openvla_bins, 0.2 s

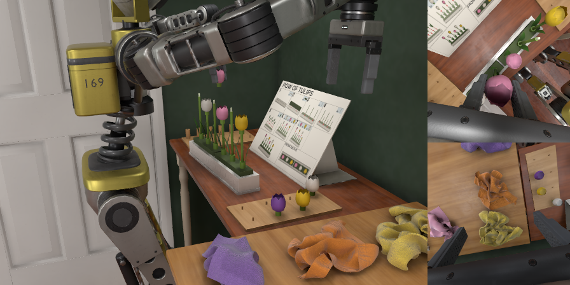R 271 -120 840, -4 96 28, -29 -28 91, 110. L 19 -214 1394, 18 96 20, -61 27 -75, 38. Base. Camera 546, -4 -95 -31

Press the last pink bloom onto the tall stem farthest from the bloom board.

128 128 128 128 128 128 255 107 121 159 128 128 128 66 128 128 128
